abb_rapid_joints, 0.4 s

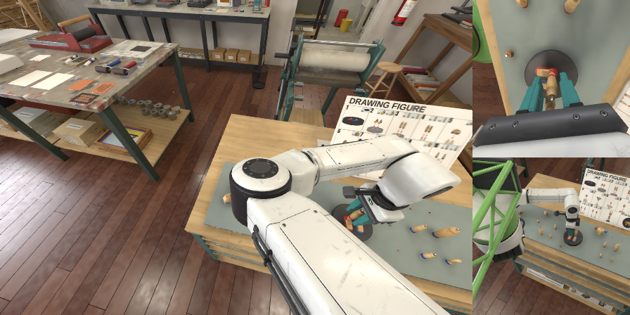R joints -32 69 100 108 -68 -87 11, 681 -175 921, 0 -1 -100, 100 2 0, 33. Torso joints 508. Base. Camera 517 194 1422, 62 -1 -79, -1 -100 0
MoveAbsJ [-32.4,69.5,99.7,108.0,-67.7,-87.1,10.9], vmax, fine, tool0;
g_MoveTo 32.5;
Set_torso [507.7];
Set_base [0.0,0.0,0.0];

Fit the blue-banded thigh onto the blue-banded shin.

MoveAbsJ [-32.4,69.8,99.3,108.1,-68.2,-87.4,10.9], vmax, fine, tool0;
g_MoveTo 43.6;
